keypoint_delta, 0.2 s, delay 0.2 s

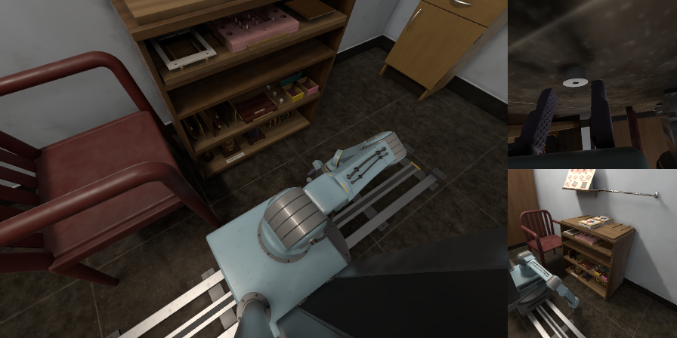R 328 977 489, -51 85 -17, 30 -1 -95, 39. Base. Head -31 60. Camera 1011, 0 87 50, 100 0 0

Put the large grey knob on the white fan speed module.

R494517501501499501501499501 B500500500 E501500
